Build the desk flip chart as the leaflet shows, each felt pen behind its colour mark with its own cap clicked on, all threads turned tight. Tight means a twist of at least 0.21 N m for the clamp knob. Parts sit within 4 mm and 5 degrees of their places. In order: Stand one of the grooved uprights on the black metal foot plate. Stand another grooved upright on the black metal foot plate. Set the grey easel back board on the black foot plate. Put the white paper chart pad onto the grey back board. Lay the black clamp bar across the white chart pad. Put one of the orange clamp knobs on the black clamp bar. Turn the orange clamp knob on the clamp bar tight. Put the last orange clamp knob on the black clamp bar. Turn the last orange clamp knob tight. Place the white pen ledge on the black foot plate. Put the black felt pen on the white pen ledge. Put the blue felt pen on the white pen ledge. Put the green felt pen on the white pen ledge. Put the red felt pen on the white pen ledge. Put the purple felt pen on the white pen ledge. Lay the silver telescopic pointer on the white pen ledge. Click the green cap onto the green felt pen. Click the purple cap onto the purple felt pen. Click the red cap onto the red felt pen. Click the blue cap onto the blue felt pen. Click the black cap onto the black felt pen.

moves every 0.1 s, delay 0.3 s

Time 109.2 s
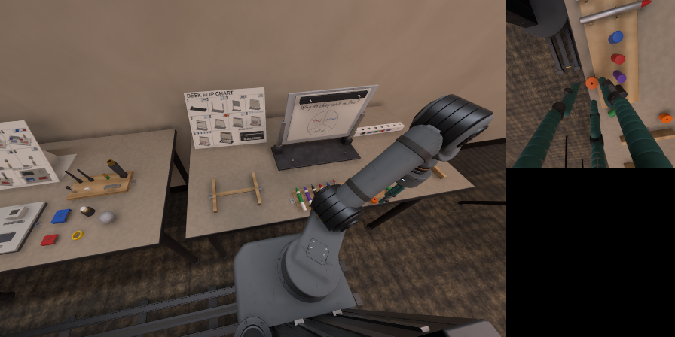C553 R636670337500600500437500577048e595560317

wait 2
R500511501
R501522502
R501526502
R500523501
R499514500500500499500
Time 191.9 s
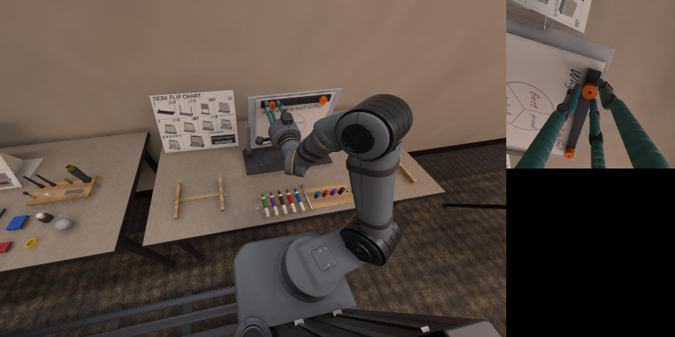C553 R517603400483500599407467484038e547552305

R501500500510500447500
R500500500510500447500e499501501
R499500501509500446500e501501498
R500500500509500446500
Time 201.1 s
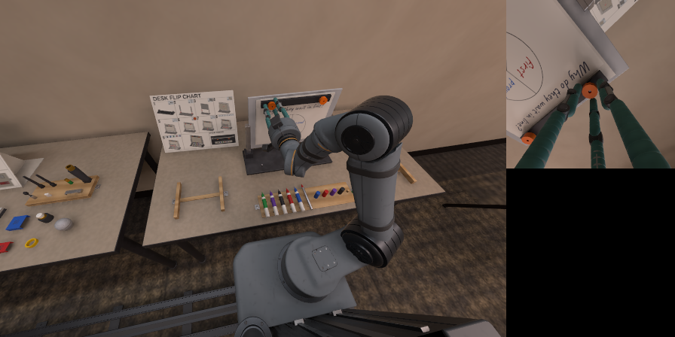C553 R516603400483500599404521483038e548552305

hold
R500500500500500500462
hold
hold
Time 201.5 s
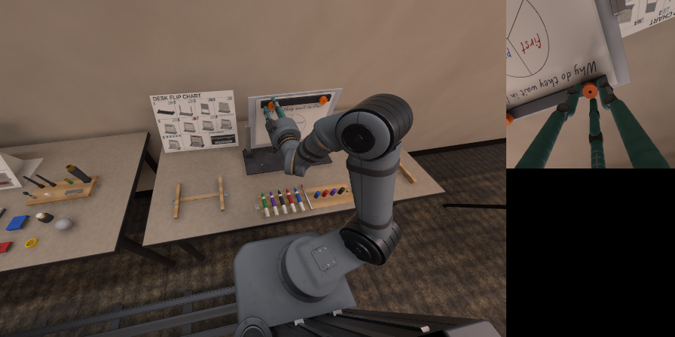C553 R516603401483500599408536484038e548552305

hold
hold
hold
R500498499499500508500
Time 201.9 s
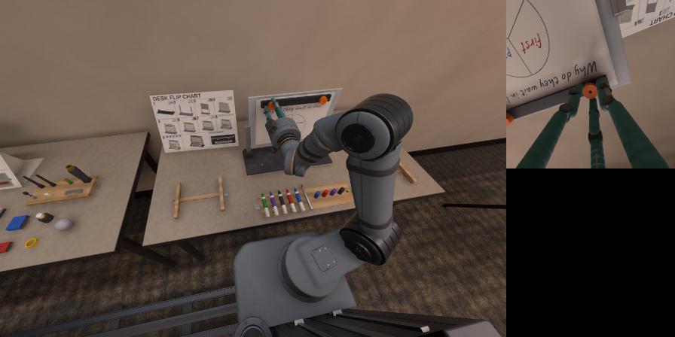C553 R516604400483501599408537484031e548552305

R500498499497500521500
R500498499495500530500
R500498499495500533500
R500498500496501525500
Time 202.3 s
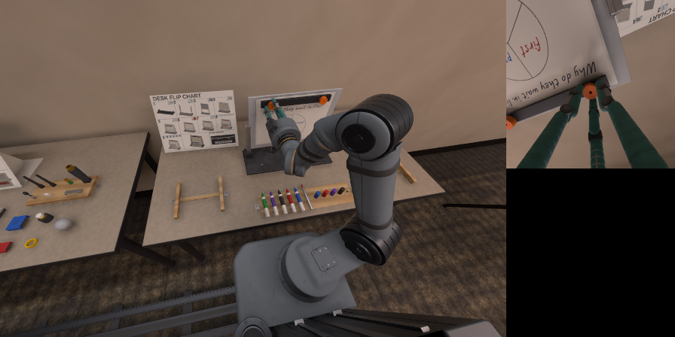C553 R517604400483501599405528484030e548552305

R500498500498501512500
hold
hold
R500499499500500502511
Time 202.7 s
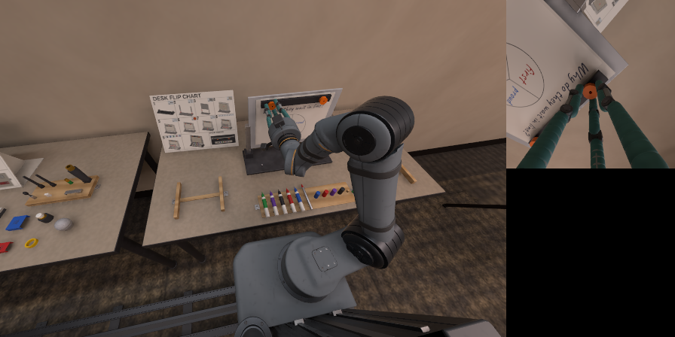C553 R517604400483501599402489483030e548553304

hold
hold
hold
R500501499
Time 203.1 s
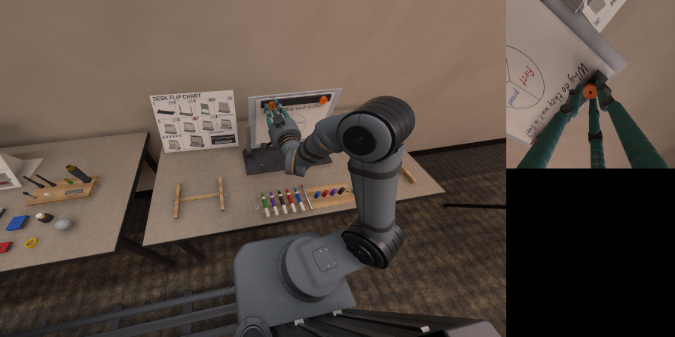C553 R517604400483501599402488483034e548553304

hold
hold
hold
hold
R500501501
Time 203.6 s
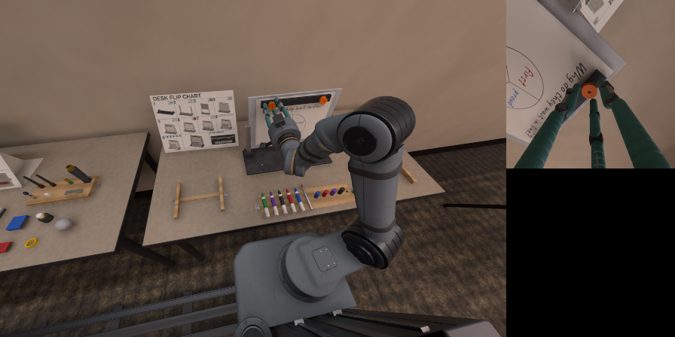C553 R516603400483500599402487483041e548552304

R500502501
R500501501
hold
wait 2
R502500487
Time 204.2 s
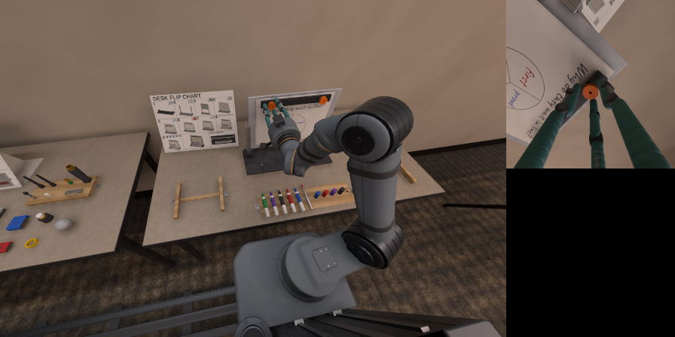C553 R516604401483500599402487483041e548553305

R505500475500501500535
R507500475500502501500
R508502484498503502500
R512506496495505502500
R516508502493508504500
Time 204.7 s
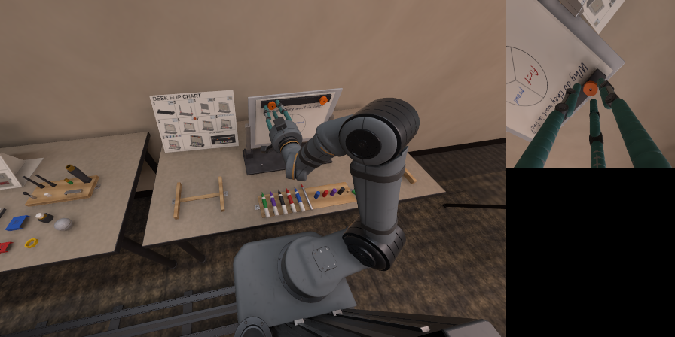C553 R517604395484500599402487484041e548552301

R521510505491511506500
R524513507489512506500
R526514508488512507500
R527515508488512509500
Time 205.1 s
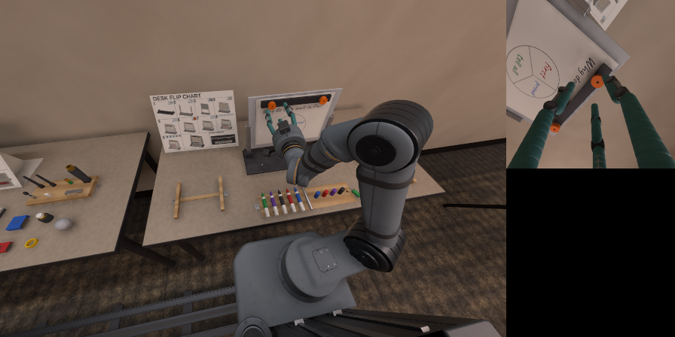C553 R524606392493508599402481495075e550550297

R527515507488511510500
R528515507488510511500
R528515507488509512500
R528515508489508513500
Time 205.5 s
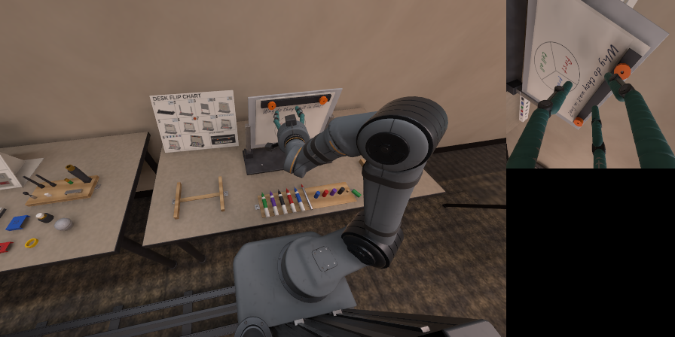C553 R535613395509526596406470516076e554548296

R529516508490506514500
R528515508490505514500
R525513506492504513500
R519510505494503510500
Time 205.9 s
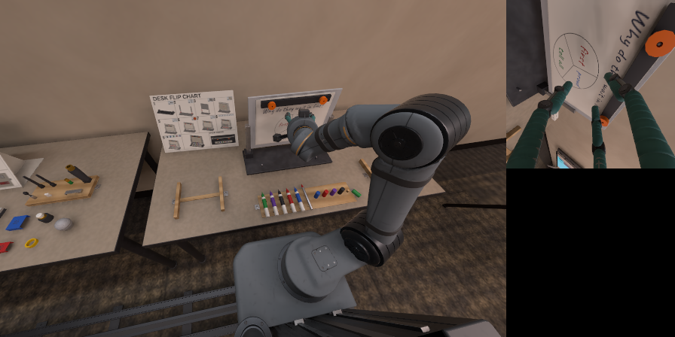C553 R547620399514544589416457534076e560547296

R511506502497502506500
hold
hold
hold
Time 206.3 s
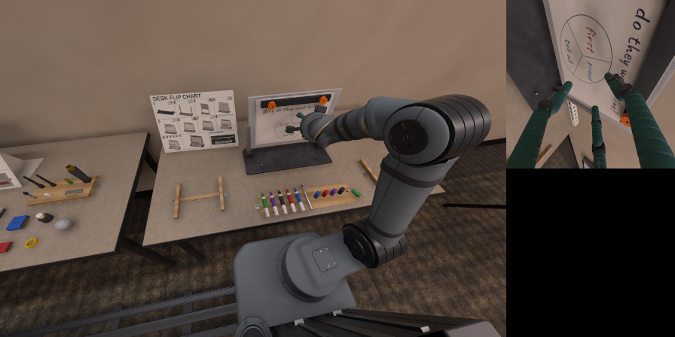C553 R557625402510556583427448544076e564547297

hold
hold
B500497500
B500486500
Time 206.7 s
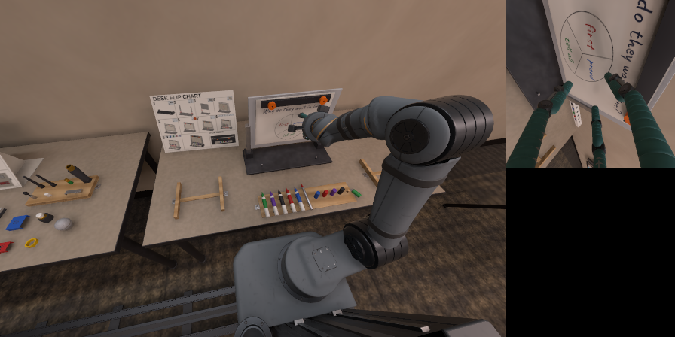C553 R557625401510556583427447544076e564547297

B501471500
B501457500
B500447500
B500443500
B500444499
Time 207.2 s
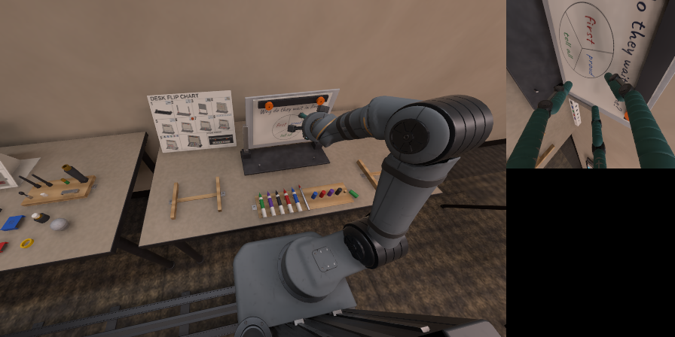C553 R558625401510556583427447544076e567547297

B500450499
B500459500
B500472500
B500488500
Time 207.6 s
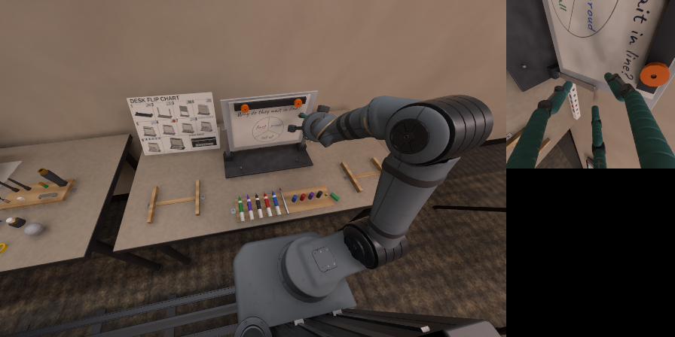C553 R557625401510556583427447544076e566547297

hold
hold
hold
hold
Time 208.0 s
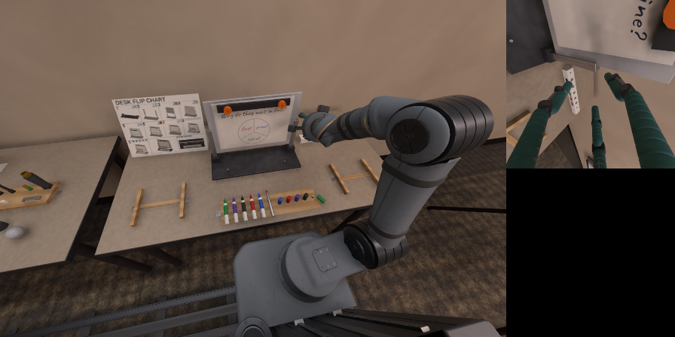C553 R557625401509556583427447544076e563547296

hold
hold
R504501506499499504500
R510503512497499509500
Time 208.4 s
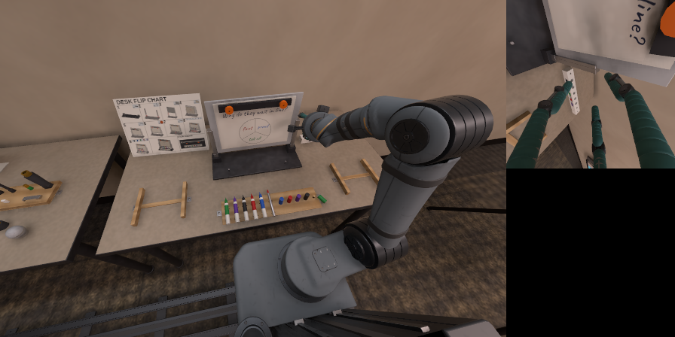C553 R557625401510556583427447544076e564547297

R516505517495498513500
R519505521494498515500
R522509521492499515500
R522513522491500514500
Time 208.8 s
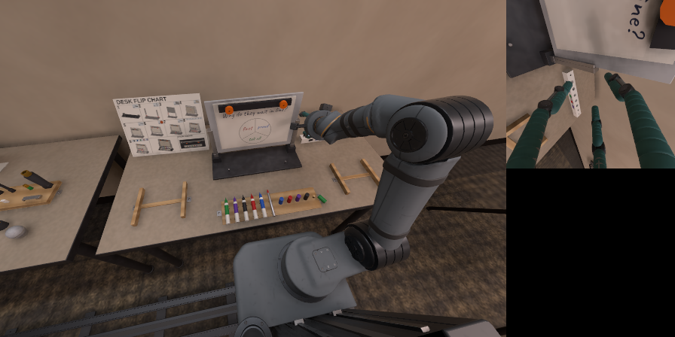C553 R560626405503559581432442545076e567549299

R521517523490501512500
R519520522489503510500
R518524520489504508500
R518527519489505507500
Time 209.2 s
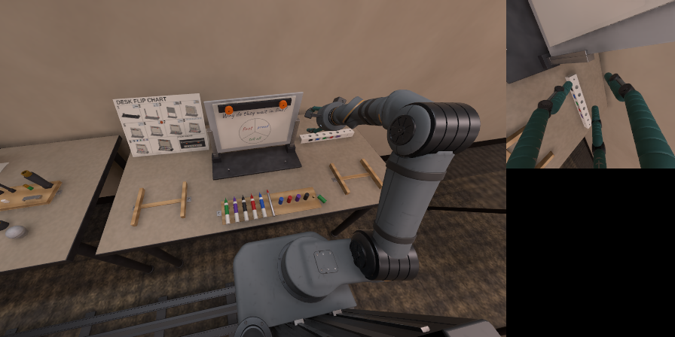C553 R569631415489568573445435552076e575556310

R519530519488508505500
R519534519487509504500
R517537518488511502500
R516537516488512501500
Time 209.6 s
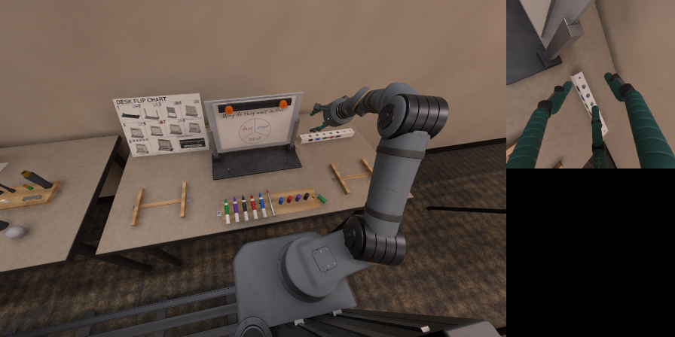C553 R576640422484577562455439565076e579561323

R515536515488512500500
R515536515488512500500
R513532514490510500500
R510524511493508499500
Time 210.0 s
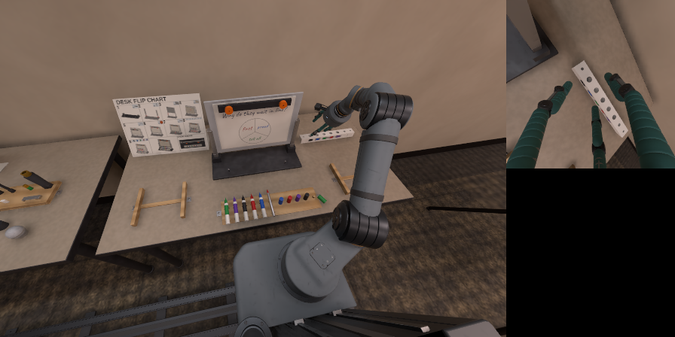C553 R585658431488588545471453584076e579574346

R506512506
R502503502500501499500
hold
hold
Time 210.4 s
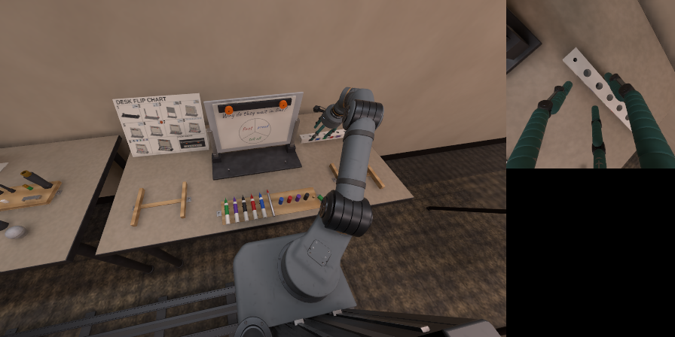C553 R590670436493594533483466593076e578586357

hold
R499500500
hold
hold
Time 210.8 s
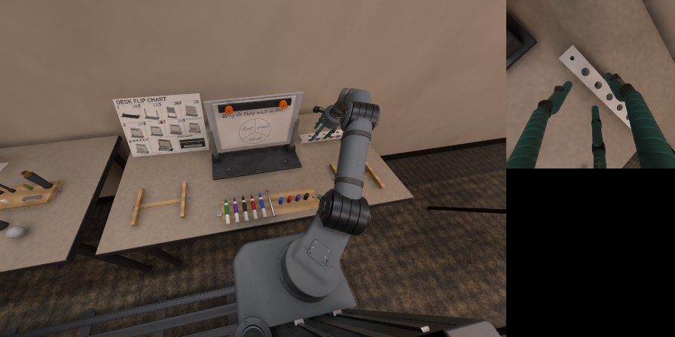C553 R591670436494594534484466593076e578586357

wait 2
R499510503
R498520507
R498524509
R498521508
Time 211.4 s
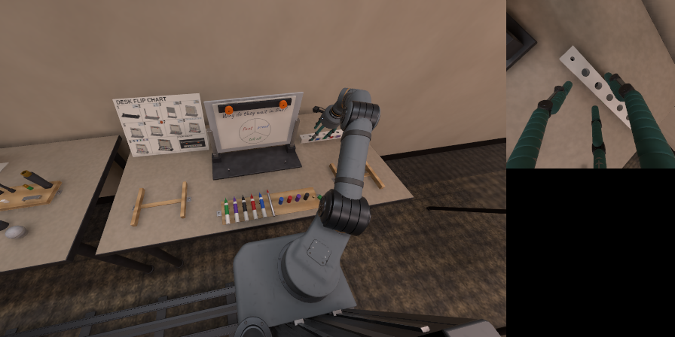C553 R591671436494594534483466592076e578587358

R500512504500501500500
R500504502
R500501501500500500500
hold
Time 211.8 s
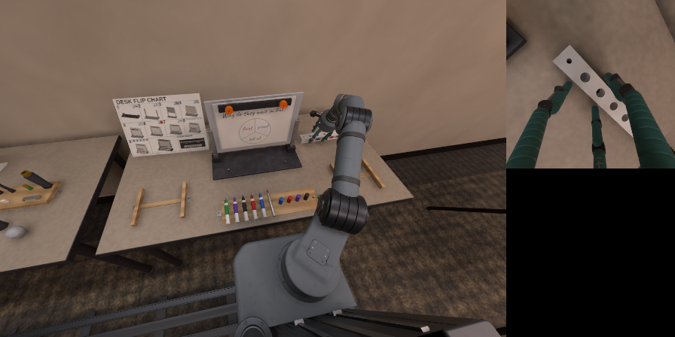C553 R590681439494594533484466593076e578594361

hold
R500500500500500500460
R500500500500500500460
R500500500500500500460
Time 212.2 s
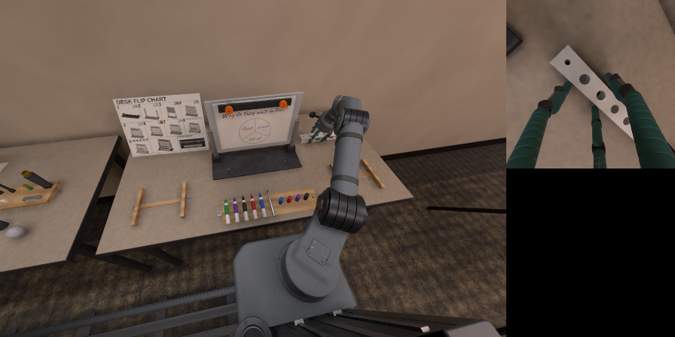C553 R590681440494594533484466593076e578594361

R501500500500500500460
R500500500500500500490
R500500500500500500490
R500501500500500500490
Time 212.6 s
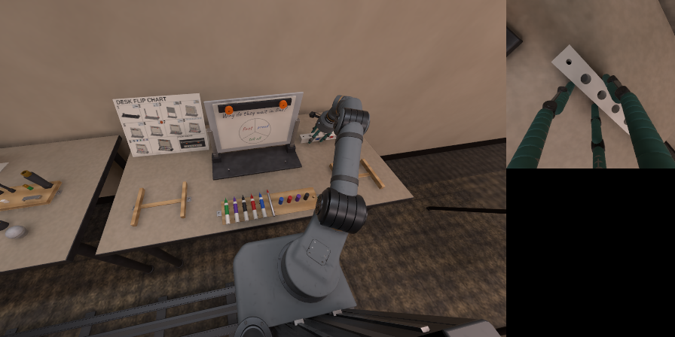C553 R590681440494594533484466593067e578594361

hold
hold
hold
hold
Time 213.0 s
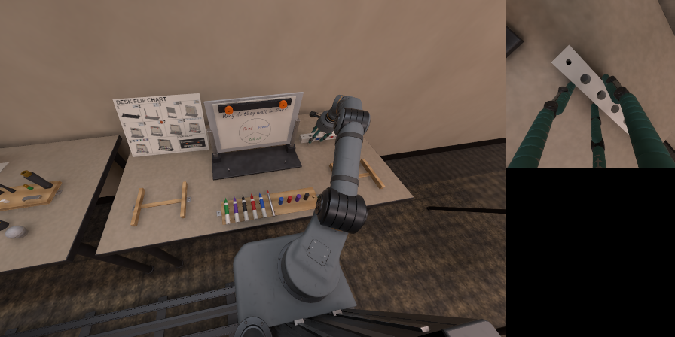C553 R590680440494594533484466593064e578594361

R500487500
R501472500
R502465498500500500490
R503468494500500500490
R507477487499500500490
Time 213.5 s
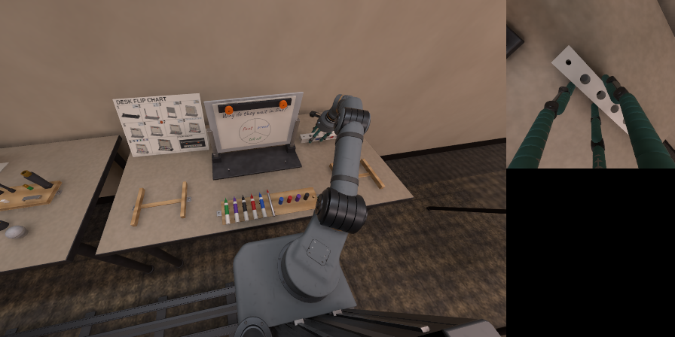C553 R590677439494594533484466593060e577591360

R512485479499500499490
R518492470498500499500
R521497462e517480475
R524501457497500500500
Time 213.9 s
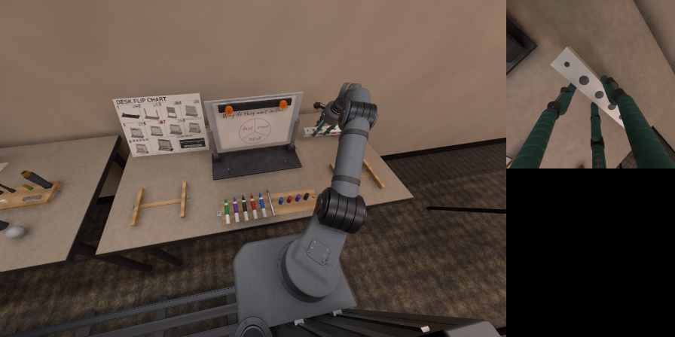C553 R592665435494594532484467593057e579582355

R525501454497500500500
R524501454496500499500
R523501456496500499500
R521501462497500499500
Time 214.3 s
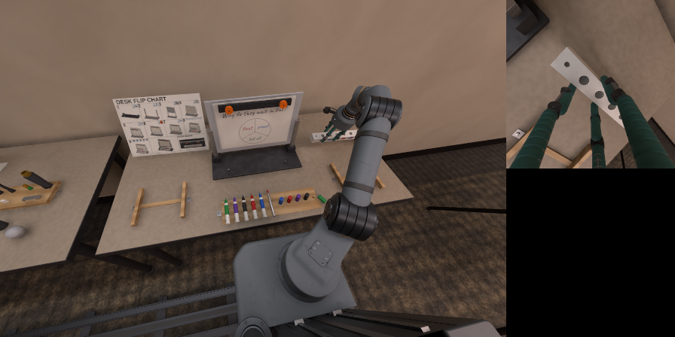C553 R602664418494595530484470594057e586573343

R517501471
R509501484498500500500
R502500495
hold
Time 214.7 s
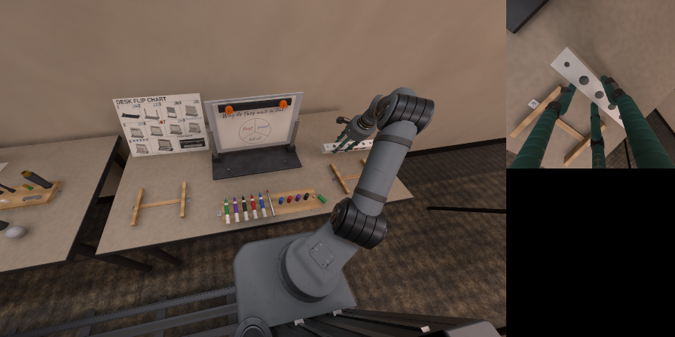C553 R611665400495596526484473595057e591567333

hold
hold
R500499500501500499500
B500502500
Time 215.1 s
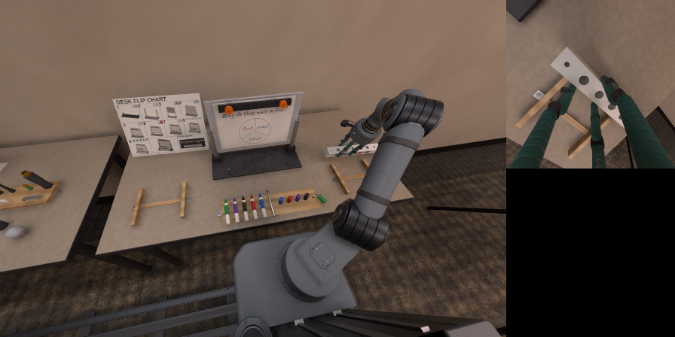C553 R613665398495597524484475595057e591567333

R500499500 B500508500
B500516500
B500524500
B500531500
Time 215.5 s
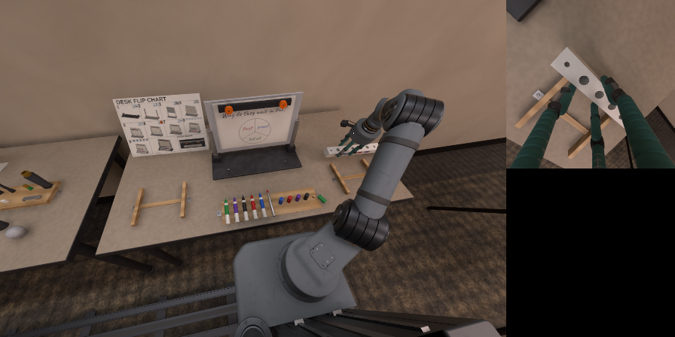C553 R612665398495597525484474595057e591567333

B500538500
B500545501
B500551501
B500556500
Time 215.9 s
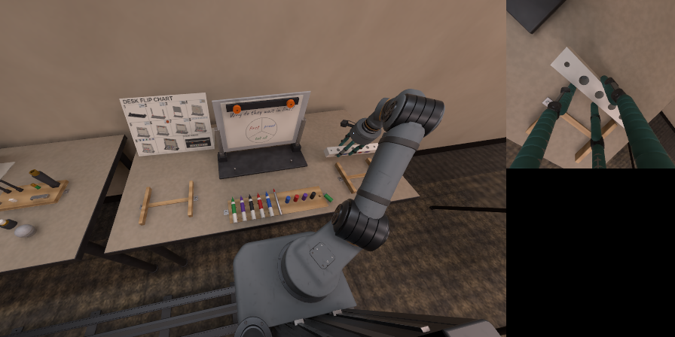C553 R612665398495597525484475595057e591567333

B499561500
B499564501
B500567501
B500569500
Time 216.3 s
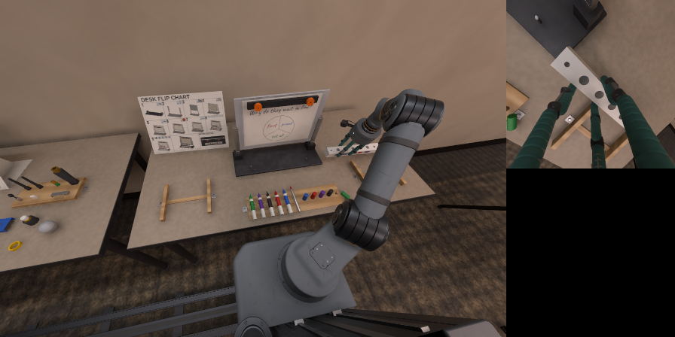C553 R612665398495597525484475595057e588567332

B500570500
B500569501
B500568501
B500566501
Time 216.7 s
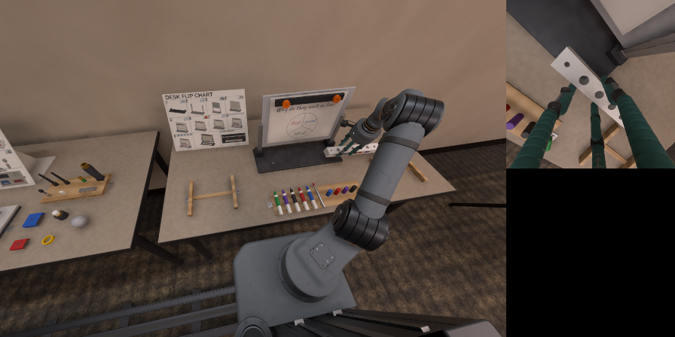C553 R612665398495597525484475595057e587567332

B500564500
B500560500
B500555500
B500549501
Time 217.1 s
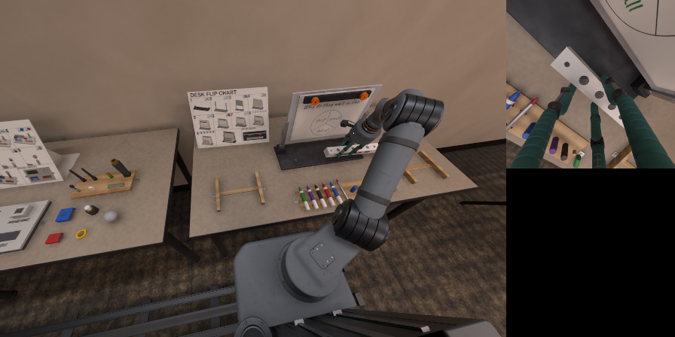C553 R613665398495597525484475595057e591567333

B500544501
B500537500
B500530500
B500522500
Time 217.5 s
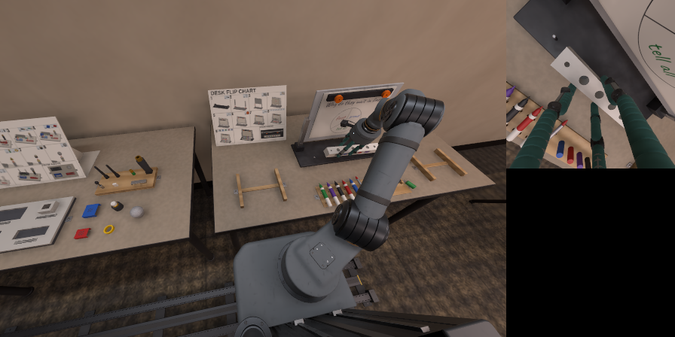C553 R613665398496597525484475595057e589567332

B500514500
B500506500
hold
hold
